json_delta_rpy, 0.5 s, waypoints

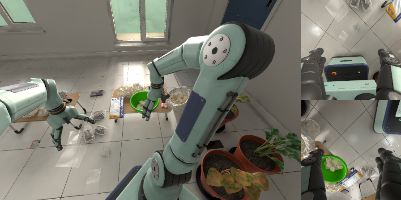R 326 -475 537, 0 0 -100, 2 100 0, 152, tips 0 -91 177, 15 90 178, -15 90 178. L 527 -70 551, 0 0 -100, 0 -100 0, 152, tips 0 92 177, 15 -91 178, -15 -91 178. Camera 23 -63 1099, 46 -56 -69, -77 -64 0

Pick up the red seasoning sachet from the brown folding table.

{"right": {"position": {"x": 14.1, "y": -38.1, "z": -12.6}, "rotation": {"roll": -0.1, "pitch": -0.2, "yaw": -19.1}, "grip": 0.82, "thumb": {"thumb_x": 0.0, "thumb_y": 16.9, "thumb_z": 0.3}, "index": {"index_x": 0.0, "index_y": -19.2, "index_z": 0.3}, "middle": {"middle_x": 0.0, "middle_y": -19.1, "middle_z": 0.3}}, "left": {"position": {"x": 0.1, "y": -0.1, "z": -0.3}}}
